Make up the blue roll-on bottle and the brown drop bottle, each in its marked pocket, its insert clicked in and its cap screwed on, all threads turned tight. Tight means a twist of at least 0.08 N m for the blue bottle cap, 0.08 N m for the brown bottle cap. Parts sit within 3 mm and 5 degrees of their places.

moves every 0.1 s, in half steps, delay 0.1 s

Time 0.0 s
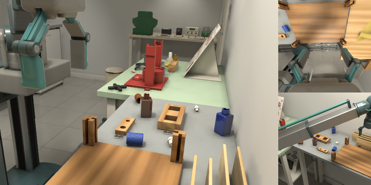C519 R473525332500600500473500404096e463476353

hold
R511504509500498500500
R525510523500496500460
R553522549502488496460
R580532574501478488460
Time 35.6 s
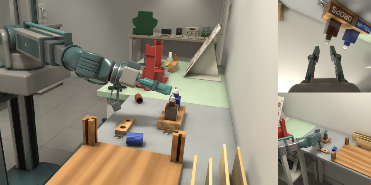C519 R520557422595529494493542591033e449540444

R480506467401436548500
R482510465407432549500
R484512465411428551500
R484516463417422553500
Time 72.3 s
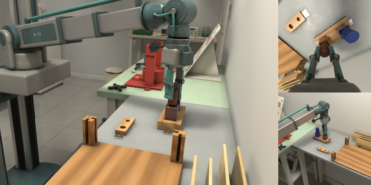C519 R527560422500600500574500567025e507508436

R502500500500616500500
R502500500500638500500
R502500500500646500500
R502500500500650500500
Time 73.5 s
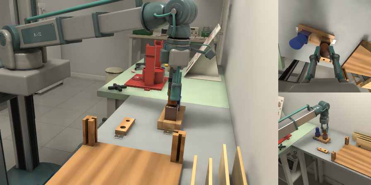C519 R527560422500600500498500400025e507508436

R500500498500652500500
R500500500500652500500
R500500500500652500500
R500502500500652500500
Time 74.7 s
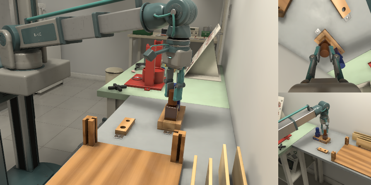C519 R527560422500600500455500589025e507508436

R500500502500622500500
R500500502500588498513
R500500500500550500500
hold
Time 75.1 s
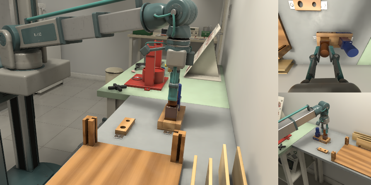C519 R527560422500600500527500596025e507508436

hold
hold
hold
R500500500500460500500
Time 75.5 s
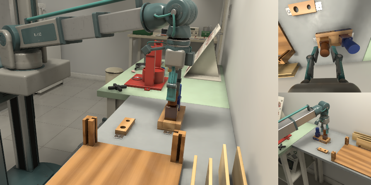C519 R527560422500600500537500593038e508508436

R500500500500420500500
R500500500500382498500
R500500500500362498500
R500500500500352500500
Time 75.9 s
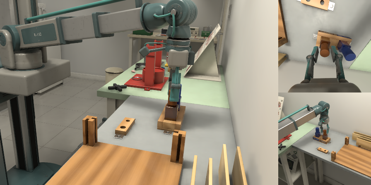C519 R527560422500600500492500600038e507508436

R500500500500348500500
R500500500500348500500
R500500500500348500500
R500500500500348500500
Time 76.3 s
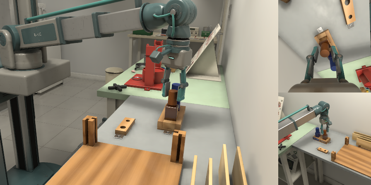C519 R527560422500600500418500557038e507508436

R500500500500348500500
R500500500500348500500
R500500500500348500500
R500500500500348500500
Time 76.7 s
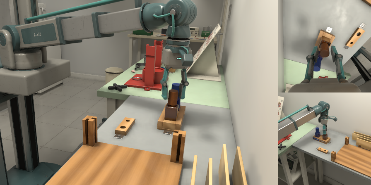C519 R527560422501600500404501472038e507508436

R500500500500348500500
R500500500500348500500
R500500500500348500500
R500500500500348500500
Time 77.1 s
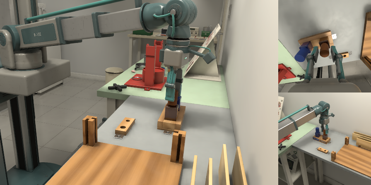C519 R527560422500600501461501408038e507508436

R500500500500348500500
R500500500500348500500
R500500500500348500500
R500500502500348500500
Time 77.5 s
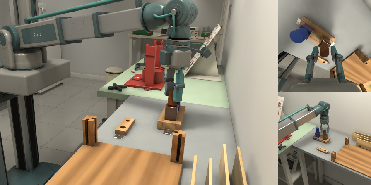C519 R527560422500600501546501411038e507508436

R500500502500350500500
R500500500500350500500
R500500500500348500500
R500500500500348498500
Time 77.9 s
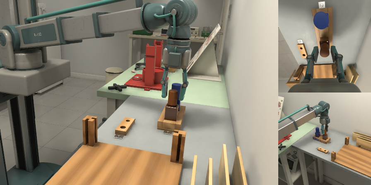C519 R527560422499600500598501479038e508508436

R500500500500352498500
R500500500500380500500
R500500500500412500461
R500500500500450500500
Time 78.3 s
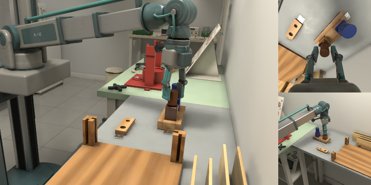C519 R527560422500600500583500555038e507508436

hold
hold
hold
hold
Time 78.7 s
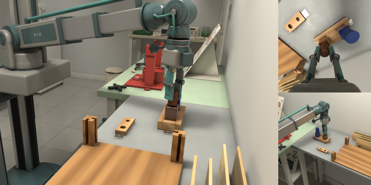C519 R527560422500600500574500568026e507508436

R500500500500506500500
R500500500500540500500
R500500500500580500500
R500502500500616500500
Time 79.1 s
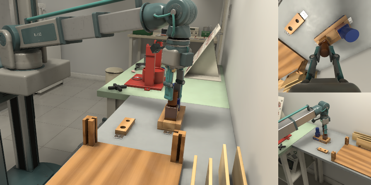C519 R527560422500600500581500558025e507508436

R500502500500636500500
R500502500500646500500
R500502500500650500500
R500502500500652500500
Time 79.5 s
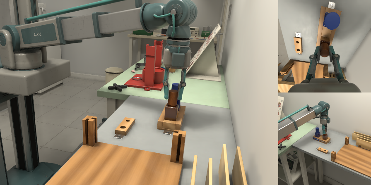C519 R527560422500600500599500485025e507508436

R502502500500652500500
R502502500500652500500
R502502500500652500500
R500502500500652500500
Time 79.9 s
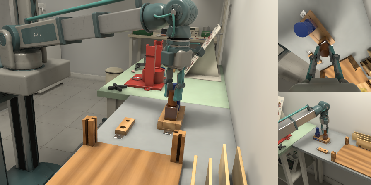C519 R527561422500600500551500414025e507508436

R500502500500652500500
R500502500500652500500
R500502500500652500500
R500502500500652500500
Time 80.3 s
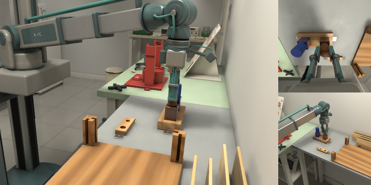C519 R527561422500600500465500406025e507508436

R500502500500652500500
R500502500500652500500
R500502500500652500500
R500502500500652500500
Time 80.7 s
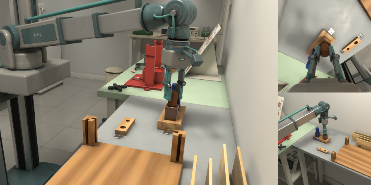C519 R527561422500600500405500467025e507508436

R500502500500652500500
R500502500500652500500
R500502500500652500500
R500502500500652500500
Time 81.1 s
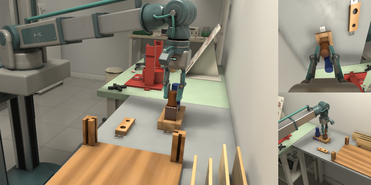C519 R527561422500600500415500553025e507509436

R500502500500652500500
R500502500500652500500
R500500500500648500500
R500500500500622500500
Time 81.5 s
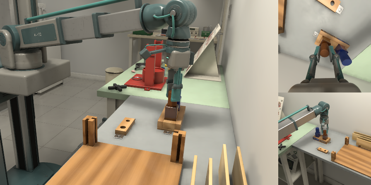C519 R527561422500600500487500599025e507509436

R500500500500588500513
R500500500500550500500
hold
hold
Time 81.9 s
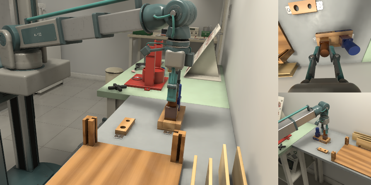C519 R527561422500600500536500593033e507509436

hold
hold
R500500500500494500500
R500500500500464500500
R500500500500428500500
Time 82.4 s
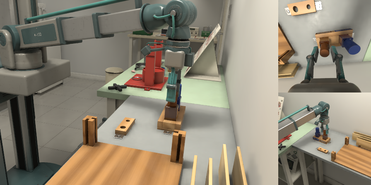C519 R527561422500600500536500593038e507509436

R500500500500394500500
R500500500500374500500
R500500500500364500500
R500500500500362500500
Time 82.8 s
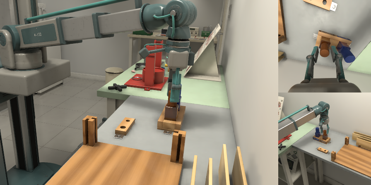C519 R527561422500600500486500599038e507509436

R500500500500360500500
R500500500500366500500
R500500500500390500500
R500500500500420500461
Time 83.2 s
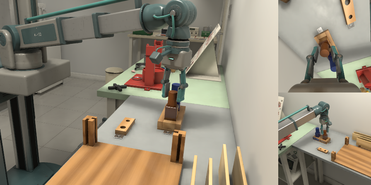C519 R527561422500600500419500558038e507509436

R500500500500454500500
hold
hold
hold
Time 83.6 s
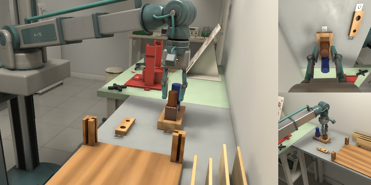C519 R527561422500600500403500526032e507509436

hold
hold
hold
R500500500500536500500
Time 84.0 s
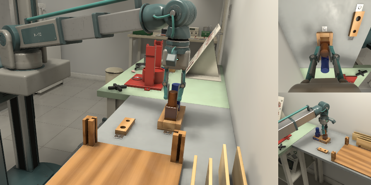C519 R527561422500600500403500525025e507509436

R500502500500574500500
R500502500500610500500
R500502500500626500500
R500502500500634500500
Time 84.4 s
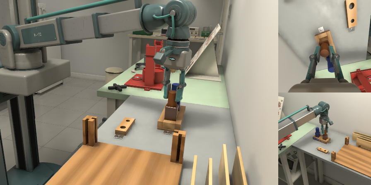C519 R527561422500600500422500563025e507509436

R500500500500638500500
R500500500500640500500
R500500500500636500500
R500500500500612500500
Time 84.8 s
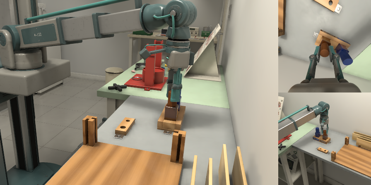C519 R527561422500600500490500600026e507509436

R500500500500582500500
R500500500500548500500
hold
hold
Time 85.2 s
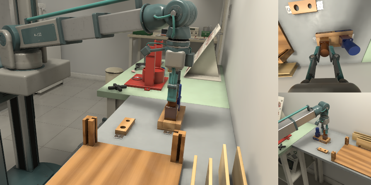C519 R527561422500600500535500594026e507509436

hold
hold
R500500500500502500519
hold
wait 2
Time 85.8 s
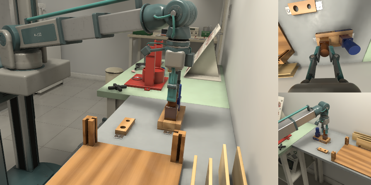C519 R527561422500600500536500593027e507509436

hold
hold
R500498500
R500478500
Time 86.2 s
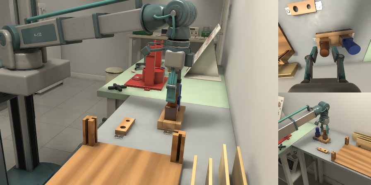C519 R527561422500600500536500593044e507509436

R500456500500502500535
R500432500
R500420500
R500416500
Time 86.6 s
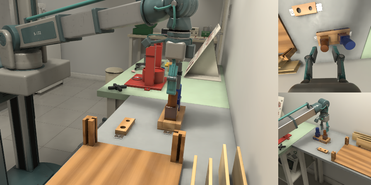C519 R527553422500600500537500593050e507504436

R500422500
R500438500
R500454500
R500474500
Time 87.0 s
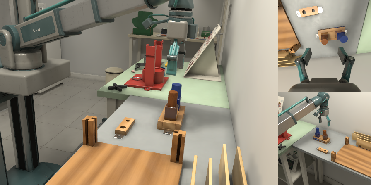C519 R527541422500600500537500593079e508492436

hold
hold
hold
hold
